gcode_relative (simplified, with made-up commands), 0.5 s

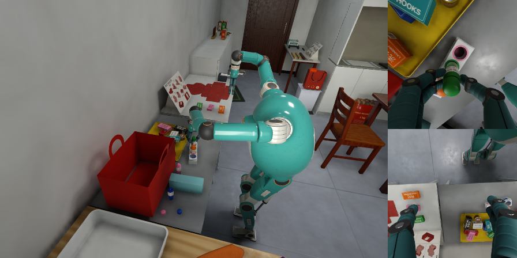R 298 -321 390, 0 0 -100, 0 100 0, 126, tips 0 -75 146, 12 74 147, -12 74 147. L 498 10 112, 0 0 -100, -76 -65 0, 22, tips 0 20 145, 12 -19 146, -12 -18 146. Base. Camera 254 1112 986, 18 -80 -57, -97 -24 3

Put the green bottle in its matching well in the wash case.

T2 G91 G1 X-0.3 Y-0.3 Z-12.7 A0.2 B-0.1 C0.0 S6.8
